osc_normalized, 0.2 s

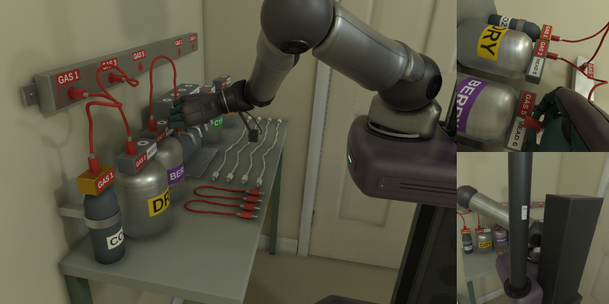R 584 -3 208, 83 -33 -44, 41 91 9, 3, tips 18 33 106, 18 58 107, 6 44 70, -10 40 62, -21 39 56. Base. Camera 239 761 508, 23 -88 -41, -97 -26 0

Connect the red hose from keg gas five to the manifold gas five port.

[-0.009, 0.002, 0.021, 0.000, 0.000, 0.000, 1.00, 0.002, 0.007, -0.006, 0.003, -0.007, -0.006, 0.000, 0.000, -0.006, 0.000, 0.000, -0.009, -0.004, 0.000, -0.008, 0.000, 0.000, 0.000]
